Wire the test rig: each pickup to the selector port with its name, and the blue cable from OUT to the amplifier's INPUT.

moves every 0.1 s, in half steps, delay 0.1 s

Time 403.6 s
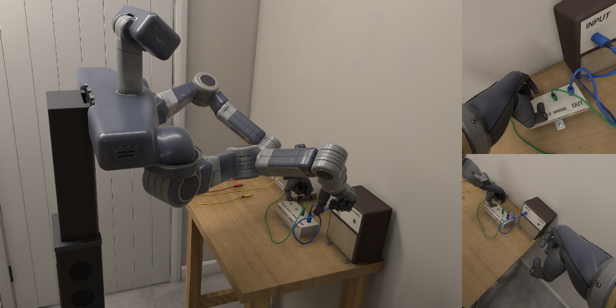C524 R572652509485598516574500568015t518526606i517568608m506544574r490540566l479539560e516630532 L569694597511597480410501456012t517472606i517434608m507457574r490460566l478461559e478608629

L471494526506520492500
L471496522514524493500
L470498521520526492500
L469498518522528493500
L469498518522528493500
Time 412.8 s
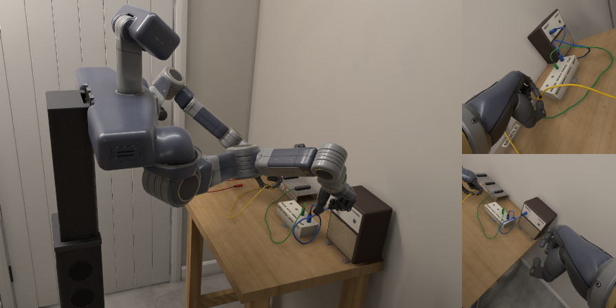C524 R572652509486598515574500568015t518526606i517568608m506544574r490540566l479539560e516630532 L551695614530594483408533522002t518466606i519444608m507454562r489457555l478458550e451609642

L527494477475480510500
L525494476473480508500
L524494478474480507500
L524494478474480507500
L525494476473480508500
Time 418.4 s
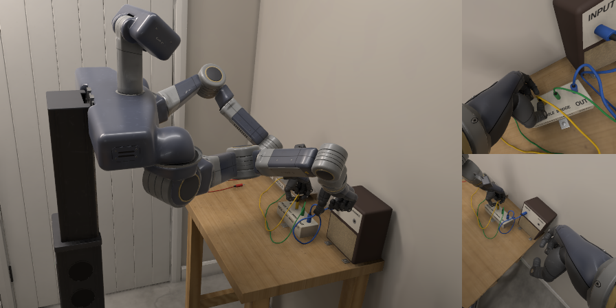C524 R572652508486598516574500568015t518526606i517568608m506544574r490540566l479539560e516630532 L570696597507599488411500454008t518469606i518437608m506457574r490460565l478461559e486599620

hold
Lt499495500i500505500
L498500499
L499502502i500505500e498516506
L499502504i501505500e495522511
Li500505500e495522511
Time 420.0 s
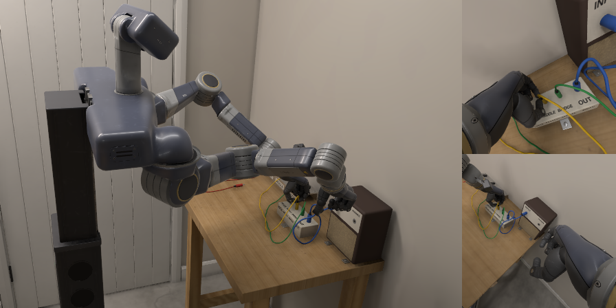C524 R571652508486598516574500568015t518526606i517568608m506544574r490540566l479539560e516631532 L570699599508599488411501454000t517464604i519446606m506457569r490460561l479461555e483609625

L491546492e501540503
L491548492i502513495m500500497r500499497l500500498e502540501
hold
L494546491t502487497m500500497r500499498l500499498
hold
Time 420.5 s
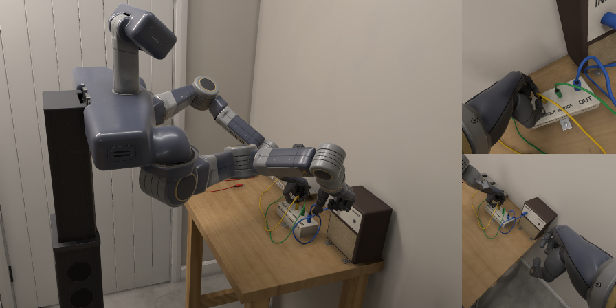C524 R571652508486598516574500568015t518526606i517568608m506544574r490540566l479539560e516630532 L570700599509599488411503454000t518464603i520445605m506456565r490459557l479460552e482612626

hold
L495538489m500499499r500499499l500499499
L497528491
L497512491
L499498490
L499490490
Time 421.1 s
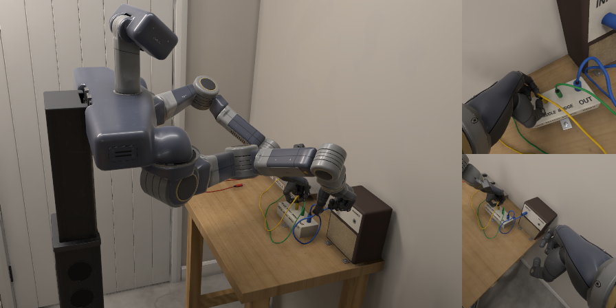C524 R572652509486598515574500568015t518526606i517568608m506544574r490540566l479539560e516630532 L570699599507599487411501454000t517464605i520446607m506456563r490458556l478459551e482611626

L499486490t502486493i502513492m500499500l500499500
L499486490
Lt503485491i503515490
hold
L500496493500500500500
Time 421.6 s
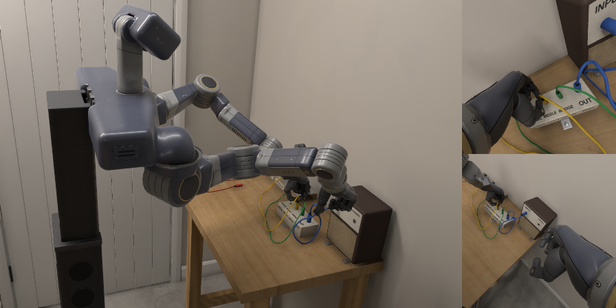C524 R572652509486598515574500568015t518526606i517568608m506544574r490540566l479539560e516630532 L570697599506599488411500454000t516463607i519448608m506455563r490457556l478458551e481610626

L501498491
Lt503488493i503511493
Lt501495497i501504497
Lt500501500i500499500
Lt500502500i500498500
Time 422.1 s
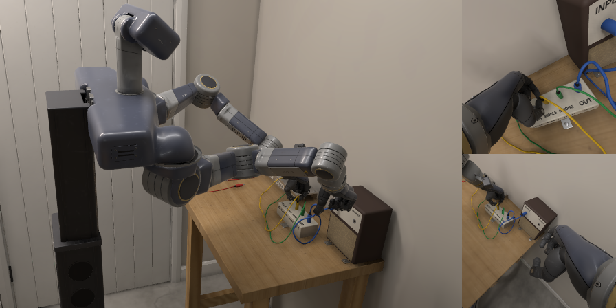C524 R572652509486598515574500568015t518526606i517568608m506544574r490540566l479539560e516630532 L570697599506599488411500454000t516463607i519448608m506455563r490457556l478458551e482610626

Lt500504500i499496500
L499498494t500505500i499495500
Lt500510500i498487499m500500503r500502503l500501501
Lt501507500i499490500m500502507r500502506l501503503
Lt501504500m500500506r500502506l501502506
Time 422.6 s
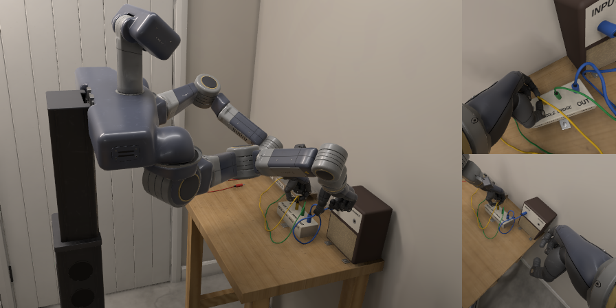C524 R572652508486598516574500568015t518526606i517568608m506544574r490540566l479539560e516630532 L571697598506599488411500454009t516471606i518438608m506455564r490459557l478458551e482610626

Li500498500m500500506r500500503l501501504
Lm500500505r500500502l500500502e506496494
L498498499t501500500r500500502l500500502
L497496501m500501503
L494496506r500500502
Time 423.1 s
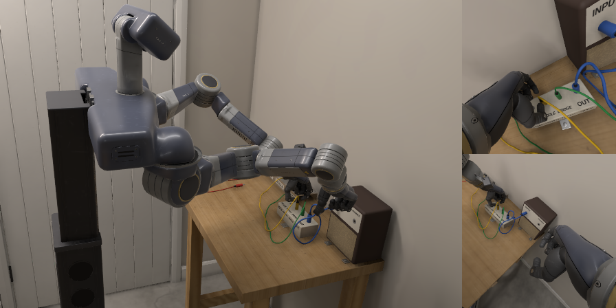C524 R572652508486598516574500568015t518526606i517568608m506544574r490540566l479539560e516630532 L571697598506599488411500454012t517472606i518434608m506456573r490460563l478460557e482609626

L490496512r500500502l500500502
L486494522495500497500r500500502
L482492531490500493500
L476490537488504492500
L473486537489508491500e451494530
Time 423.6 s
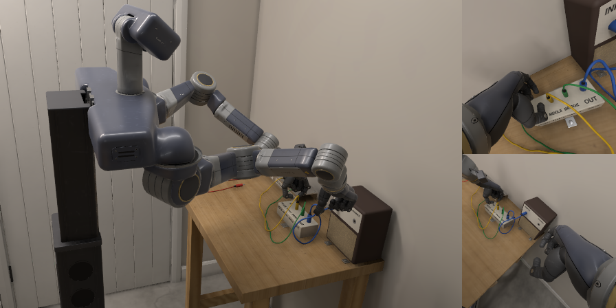C524 R572652508485598516574500568015t518526606i517568608m506544574r490540566l479539560e516630532 L567695604509598483411500454012t518472606i518434608m506457574r490460566l478460559e474609632

L472488535497514491500e459488523
L470494531507520490500l501501501
L467496528514524493500
L466498526520526494500
L468498527522528493500
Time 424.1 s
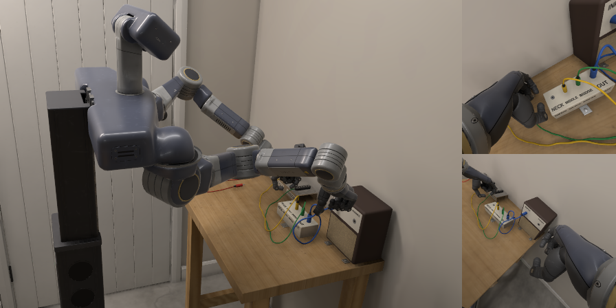C524 R572652509486598516574500568015t518526606i517568608m506544574r490540566l479539560e516630532 L560693614514598485405509471012t518472606i518434608m506457574r490460566l479461560e463606637

L466500526522528493500
L466498526522528493500
L466500526522526493500
L466500526522526493500
L466500526522528493500
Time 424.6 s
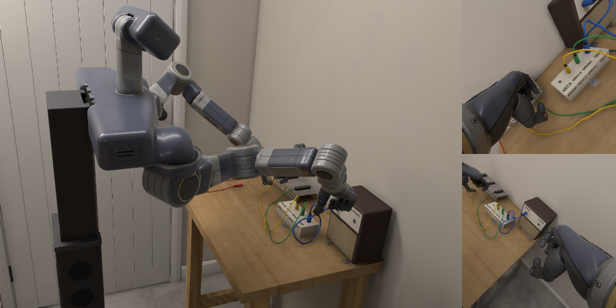C524 R572652509486598515574500568015t518526606i517568608m506544574r490540566l479539560e516630532 L551693622519598501402519500012t518472606i518434608m506457574r490460566l479461560e453604640

L468502527522528493500
L468502527520528494500
L466502526520528494500
L466502526523526494500
L466502526522526493500
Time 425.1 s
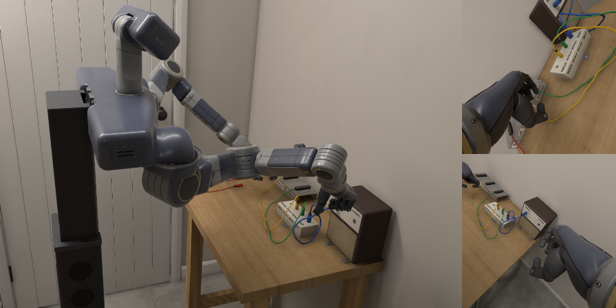C524 R572652509486598515574500568015t518526606i517568608m506544574r490540566l479539560e516630532 L542694632529594517408522533012t518472606i518434608m506457574r490460566l479461560e444602642

L467502528522528493500
L466504530522528493500
L465504527522526493500
L466506526522526493500
L468508527520528494500
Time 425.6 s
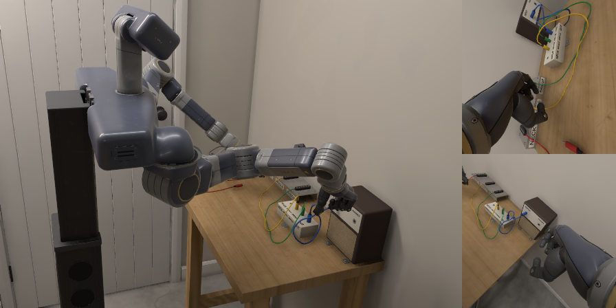C524 R572652509486598515574500568015t518526606i517568608m506544574r490540566l479539560e516630532 L534695639540588526420520557012t518472606i518434608m506457574r490460566l479461560e435603643

L467510528522528495500
L467512528523528494500
L465514527522526493500
L465514527522526493500
L468514527520526494500
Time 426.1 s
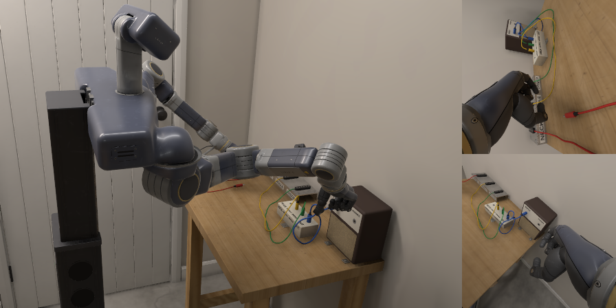C524 R572652509486598515574500568015t518526606i517568608m506544574r490540566l479539560e516630532 L525698648553579531439509579012t518472606i518434608m506457574r490460566l479461560e428607643

L472516525518524495500
L479522517513518494500e487532501
L485528512509512497500e487542501
L492524504506506499500e494536501
L497518501
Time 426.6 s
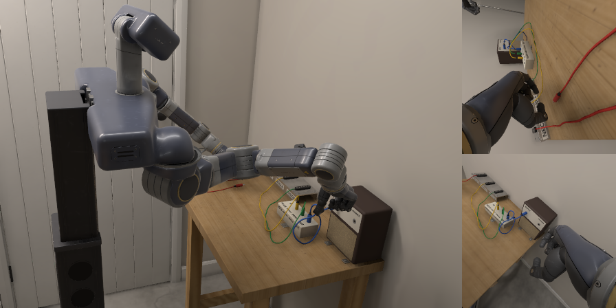C524 R572652509486598515574500568015t518526606i517568608m506544574r490540566l479539560e516631532 L520705654562572531455500589012t518472606i518434608m506457574r490460566l479461560e424615643

hold
hold
L499498497
hold
hold
L500506500
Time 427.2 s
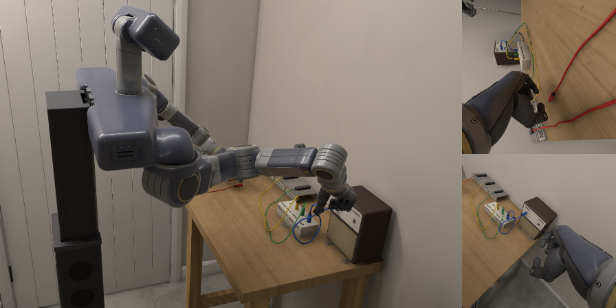C524 R572652509486598515574500568015t518526606i517568608m506544574r490540566l479539560e516630532 L520706654562572531455500589012t518472606i518434608m506457574r490460566l479461560e425616643

L500516500
L501526498
L501532498
L501530498
L499522497
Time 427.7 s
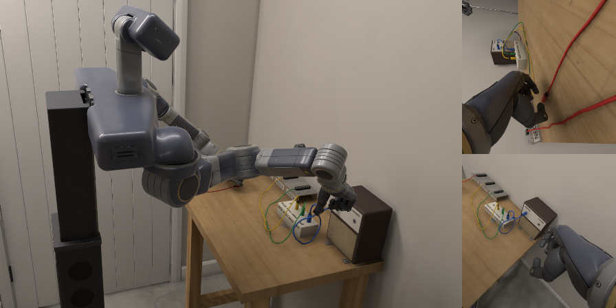C524 R572652509486598515574500568015t518526606i517568608m506544574r490540566l479539560e516630532 L520713654562572531455500589012t518472606i518434608m506457574r490460566l479461560e426623643

L498514496
L499508497
L499508497
hold
hold
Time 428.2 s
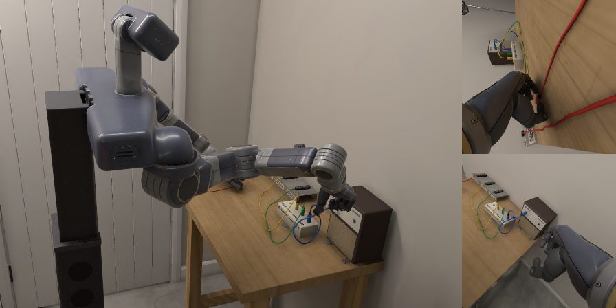C524 R572652508486598516574500568015t518526606i517568608m506544574r490540566l479539560e516630532 L520715654562572531454500589012t517472606i517434607m506457574r490460566l479461560e427625643

Lt501495501i501504501
hold
hold
Li500505500
hold
Lt501500500i501505500
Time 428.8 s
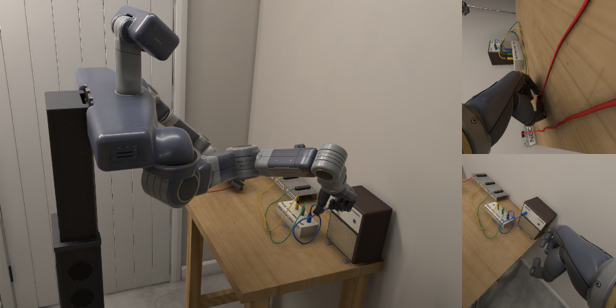C524 R572652508486598516574500568015t518526606i517568608m506544574r490540566l479539560e516631532 L521715654562572531455501589006t517468606i518437608m506457574r490460566l479461560e427625643

Lt501504500
L496508502502498501500i501505500
hold
Li500504500
Li500505500
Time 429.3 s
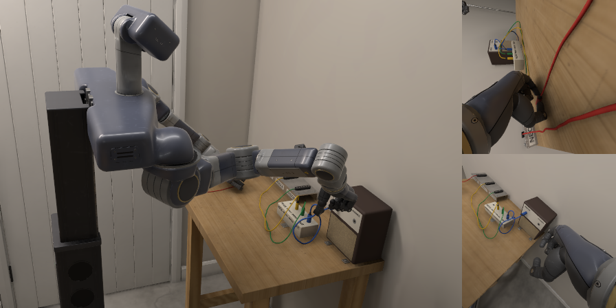C524 R572652508486598516574500568015t518526606i517568608m506544574r490540566l479539560e516631532 L521715653562572531454501589007t517471606i518441607m506457574r490460566l479461560e427625643

Li500500501
Lt500498499i500502499l500500499
Lt501495498i501504498m500500497r500500497l500500498
Lt501494498i501506498l501500497
L494506501m500500497r500500497
Lt501496499i501505499m500500497r500500497l501499497
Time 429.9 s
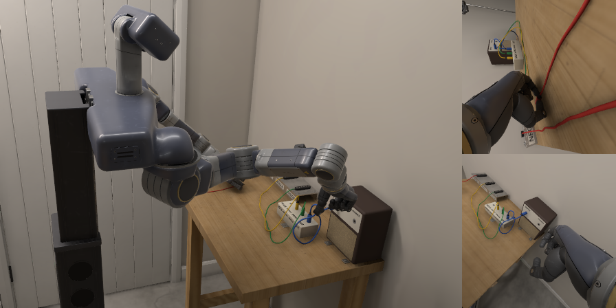C524 R572652508486598516574500568015t518526606i517568608m506544574r490540566l479539560e516631532 L521716654562572532454500589002t518466604i519442606m506457571r490460563l479461557e427625643

Lm500500497r500500497
Li501505499m500500497l500500498
Li501506499m500500497r500500497l500500498
Lt500496499m500500497l500500498
L497502501500500500500t501491496i502511495m500500497
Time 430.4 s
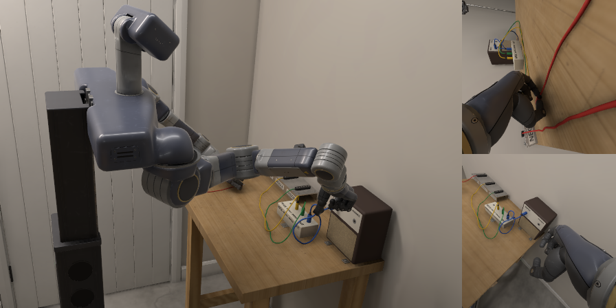C524 R572652508486598516574500568015t518526606i517568608m506544574r490540566l479539560e516630532 L521715654562572532454500589001t518465605i519442607m506456566r491460559l479461554e427624643

L497494501497498501500t502484491i504518490m500499498r499499499l500499499
L500482500492494504500t503479487i505521485m500499498r499499499l500499499
L504464493485488505500t503480487i504520485r500499498l500499499
L512454486480484506500t502482489i504518488m500499498r500499498l500499498
L517456478477482506500t501486492i503514491m500499498r500499498
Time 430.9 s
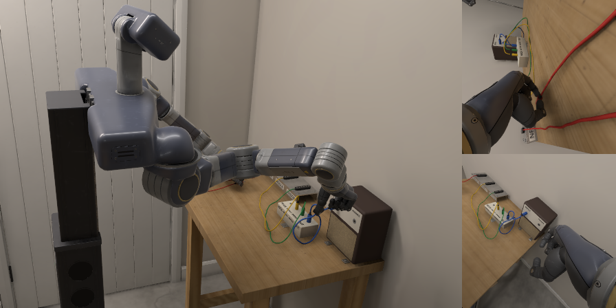C524 R572652509486598515574500568015t518526606i517568608m506544574r490540566l479539560e516630532 L522709653557577528447508584001t518466606i519443608m506455563r490459557l478459552e427618644

L523464472476482508500t500489494i502512494
L529470471473480508500i502512493r500499499l500499499
L531472470473480508500r500498499
L531470468473480508500
L528472468473480508500
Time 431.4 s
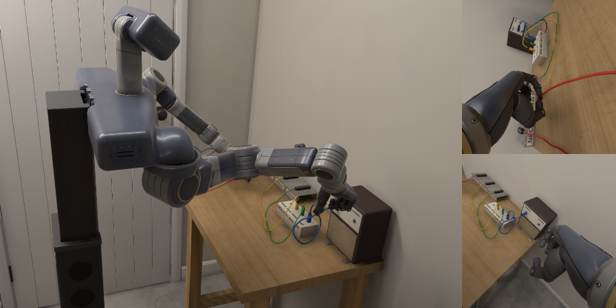C524 R572652509486598515574500568015t518526606i517568608m506544574r490540566l479539560e516630532 L529701645545588517431523569001t516465606i524445608m506455562r490457555l478458550e434610644

L528472468474480507500
L530476469474480507500t503489495m500500501
L530482469473480508500
L530486469473480508500
L530490469473480508500
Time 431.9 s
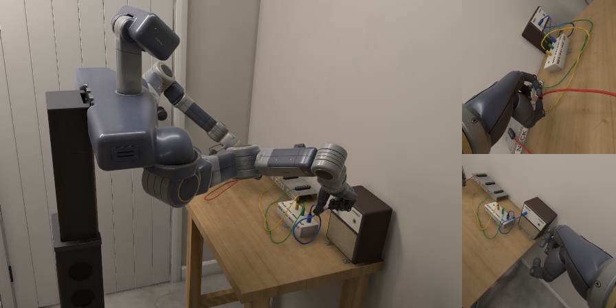C524 R572652509486598515574500568015t518526606i517568608m506544574r490540566l479539560e516630532 L537696637536593501417532547000t516465606i524445608m506454563r490457555l478458550e442605643

L527492470473480508500t504489495i497511492
L527492470476480508500
L527494470476480508500
L528494468473480508500
L530494469473480508500
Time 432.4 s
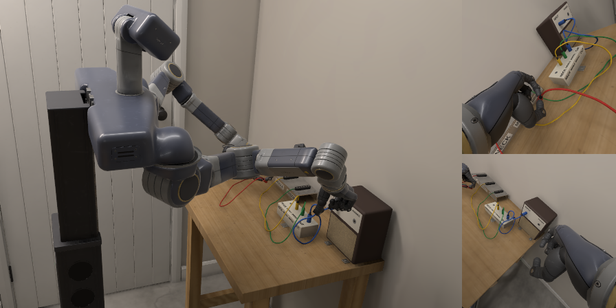C524 R572652509486598515574500568015t518526606i517568608m506544574r490540566l479539560e516630532 L545695628530594483408533521002t518466607i521444608m506454563r490457555l478458550e449604641

L529492471473480508500
L527492470474480507500
L527494470474480507500
L527496470473480508500
L527496470475480510500
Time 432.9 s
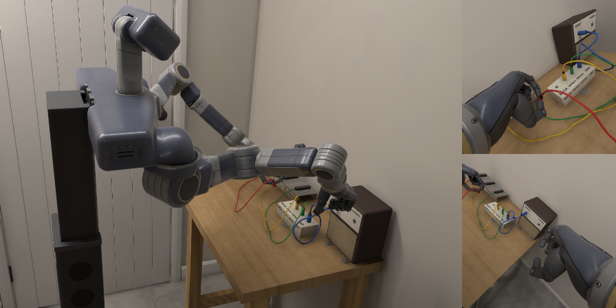C524 R572652509486598515574500568015t518526606i517568608m506544574r490540566l479539560e516630532 L554693619527588462404526492002t518466607i521444608m506454563r490457555l478458550e457604639

L527496470475480510500
L527496470473480508500
L527498470473478508500t503488493
L526498467473478508500
L525498469474480507500
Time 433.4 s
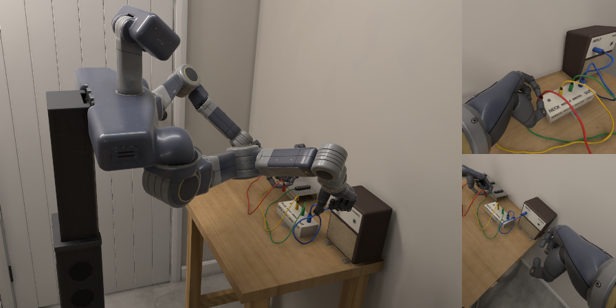C524 R572652509486598515574500568015t518526606i517568608m506544574r490540566l479539560e516630532 L562693610529579446406513468002t519466607i521444608m506454563r490457555l478458550e464606636

L526500472474482507500
L521504475478482507500
L514510483482486505500
L506512487486490503500
L502512494493494503500
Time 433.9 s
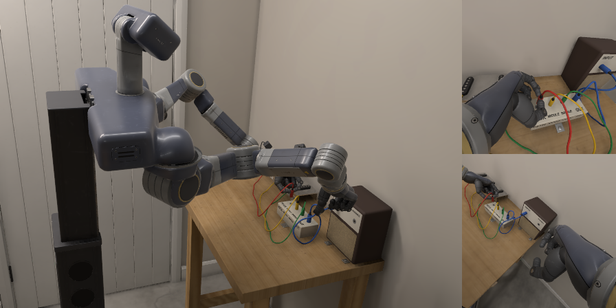C524 R572652509486598515574500568015t518526606i517568608m506544574r490540566l479539560e516630532 L567695605533570437411501455002t520466607i521444608m506454563r490457555l478458550e468610635

L499508497
L498502499500500500500
hold
L497498498500500500500
hold
hold
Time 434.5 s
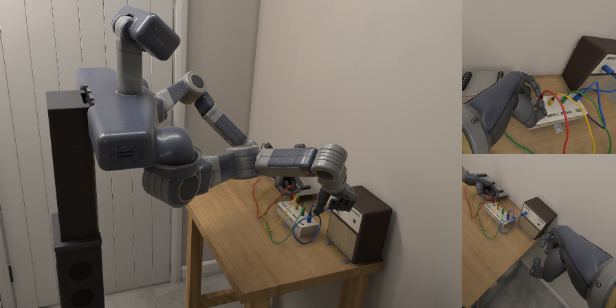C524 R572652509486598515574500568015t518526606i517568608m506544574r490540566l479539560e516630532 L567696605533570436411500454002t520466607i521444608m506454563r490457555l478458550e468611635

L499498497
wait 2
L498500499
L498502499
L499504502498500499500
L499506502499500497500
L499506502499500497500
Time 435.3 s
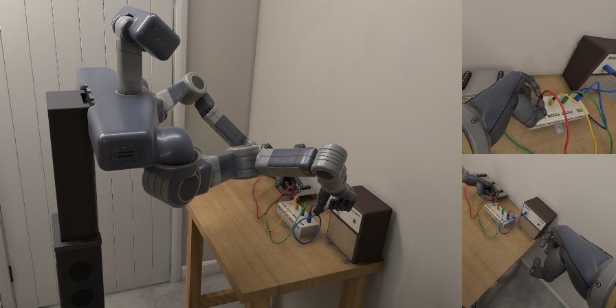C524 R572652509486598515574500568015t518526606i517568608m506544574r490540566l479539560e516630532 L567697606534569436411501454002t520466607i521444608m506454563r490457555l478458550e468612635

L499506502
L498508499
L498508496
L499508497
L498510499
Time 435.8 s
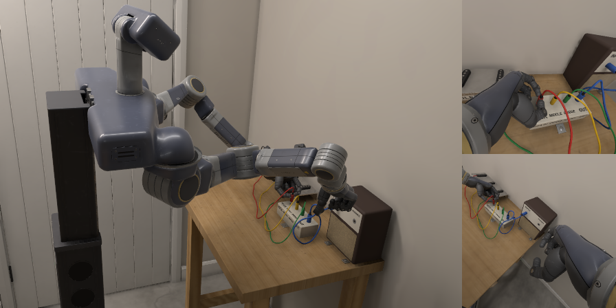C524 R572652509486598515574500568015t518526606i517568608m506544574r490540566l479539560e516630532 L567699606534568436411501454002t520466607i521444608m506454563r490457555l478458550e469615635

L497512498t502487493i500512492
L497510498t502484491i501514490
L499506497t502482490i502516489
L498504496t501480488i503518487
Lt500478486i504519486
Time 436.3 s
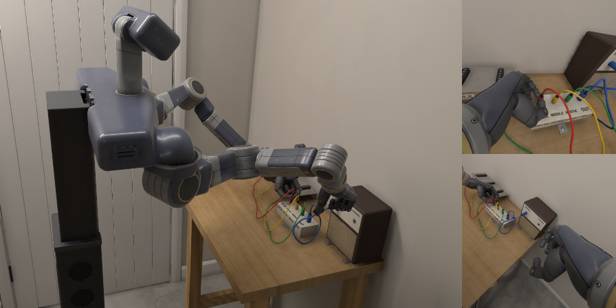C524 R572652509486598515574500568015t518526606i517568608m506544574r490540566l479539560e516631532 L568700607534568436411501454002t522466607i519444608m506454563r490457555l478458550e469616635

Lt500476484i505521484
Lt500477485i505520485
Lt500488494i502511494
L496500495t500501500i500501500
L496496495503500502500t500502500i500498500
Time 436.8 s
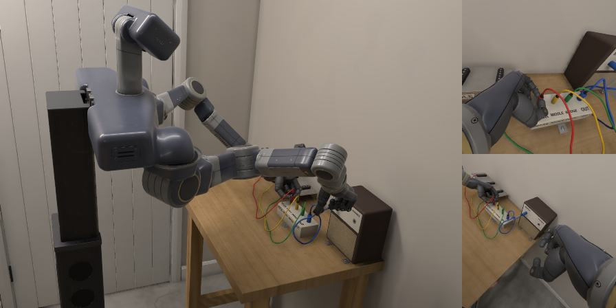C524 R572652509486598515574500568015t518526606i517568608m506544574r490540566l479539560e516631532 L567700607534569436411501454002t522466607i519444608m506454563r490457555l478458550e469616635

L496490495508500506500t500503500i500497500
L499484494516500508500t501505501i500496500
L498482492523500513500t501504500i500496500
L499484490531500515500t498501500i499495500m500501505r500502504l500502504
L500486493532500516500t496498499m500502507r500501503l501503504
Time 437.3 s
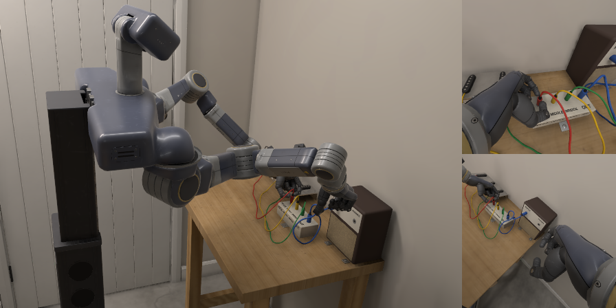C524 R572652509486598515574500568015t518526606i517568608m506544574r490540566l479539560e516630532 L567698606527582449411501454010t522472607i518439608m506455564r490457556l478458551e472606632

L498486492532500516500m500502507r500502507l500501504
L497488493532500516500t497499499m500500506r500501503l500500502
L499490497532500516500m500500505r500503504l500500502e550446439
L499492497532498516500t499500500m500500502r500502503e539466452
L496498495528500516500m500500502l500500502e528488468
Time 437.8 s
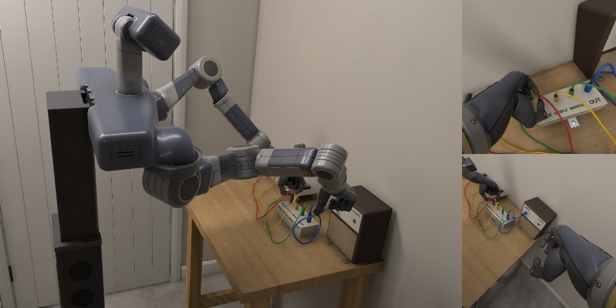C524 R572652508486598516574500568015t518526606i517568608m506544574r490540566l479539560e516630532 L567696607513596477411501454008t518470606i518436608m506457573r490461563l478460556e483591620

L496498495523500513500r500500502e515500484
L497498498514500507500l500500502
L497500498505500503500r500499502l501501503
hold
hold
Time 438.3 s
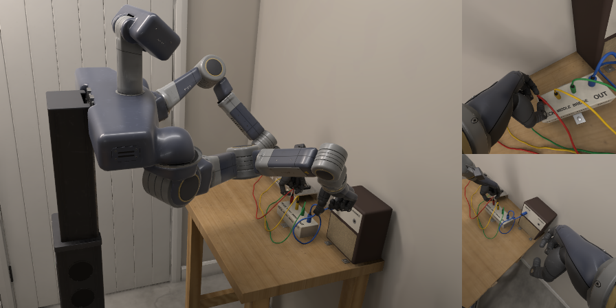C524 R572652509486598516574500568015t518526606i517568608m506544574r490540566l479539560e516630532 L566696607506599487411500454008t518470606i518436608m506456574r490460566l479461560e485591617

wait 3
L496500499
hold
hold
Lt500499500i500501500
L498500499t500495500i501505500e500512507
Le497516512
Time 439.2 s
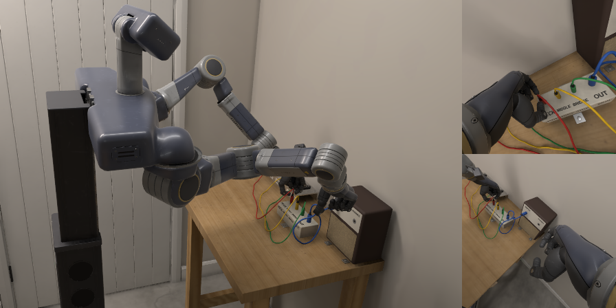C524 R572652509486598516574500568015t518526606i517568608m506544574r490540566l479539560e516630532 L566696607506599487411500454008t518469606i518437608m506456574r490460566l479461560e485591618

L500500500i501505500
L500500500i501505500e499516509
L499502497t500499500i500505500e497520512
Lt500499500i500505500e497522512
L498502499t500498500i500505500
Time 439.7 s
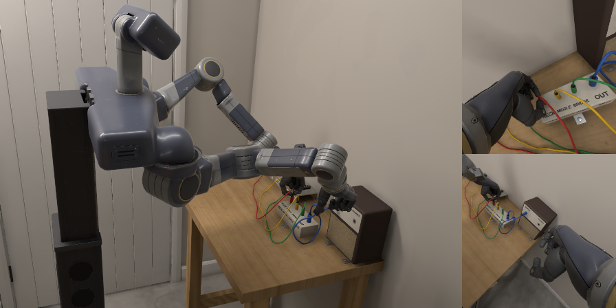C524 R572652509486598516574500568015t518526606i517568608m506544574r490540566l479539560e516630532 L567697607506599487411500454000t518464607i519445608m506456574r490460566l479461560e483595621

L497506498t500500499i500502499e497516508
L495514497t501493496i502507495m500500498r500499498l500500498e498526511
L494520498t502487493i503512492m500500497r500500497e500532512
L494526498t502485493i503514492l501500497e501534510
L492532497m500500497r500500497l501499497e501538510
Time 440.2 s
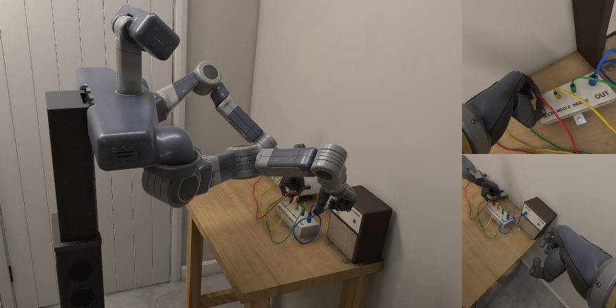C524 R572652508486598516574500567015t518526606i517568608m506544574r490540566l479539560e516630532 L567698607507599488411501454000t518464605i519446607m506456572r491460564l479461558e482600624

L493536496m500500497r500500497e502540508
L491542496m500500497l500500498e499540509
L489546495m500500497r499500497l500500498e499544509
L489550495e501540506
L489550495m500500497r500500497l500499498e503534502
